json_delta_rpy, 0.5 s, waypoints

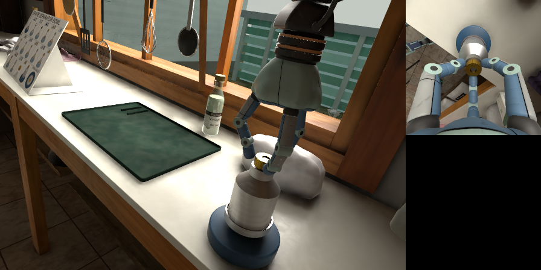R 554 -153 172, 0 -1 -100, 67 -75 1, 35, tips 0 -26 147, 22 13 147, -22 12 147. Base. Camera 326 -442 351, 34 84 -41, 94 -30 16

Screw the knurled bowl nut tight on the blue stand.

{"arm": {"position": {"x": 0.0, "y": 0.1, "z": 0.0}, "rotation": {"roll": 0.8, "pitch": 0.4, "yaw": 59.2}, "grip": 0.24, "thumb": {"thumb_x": 0.0, "thumb_y": -0.1, "thumb_z": 0.0}, "index": {"index_x": 0.1, "index_y": 0.1, "index_z": 0.0}, "middle": {"middle_x": -0.7, "middle_y": 0.0, "middle_z": 0.0}}, "base": {"forward": -0.1, "left": 0.0, "turn_left": 0.0}}
